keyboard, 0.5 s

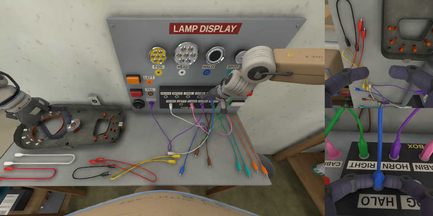R 241 446 427, 1 85 52, -100 1 1, 9, tips 0 -14 129, 0 12 129. L -350 400 233, 30 95 4, -12 0 99, 26, tips 0 22 130, 0 -21 130. Base. Head 0 50. Camera 1471, 0 77 64, 100 0 0

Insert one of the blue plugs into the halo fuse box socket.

R> f2 s7 x9 L> w1 x1
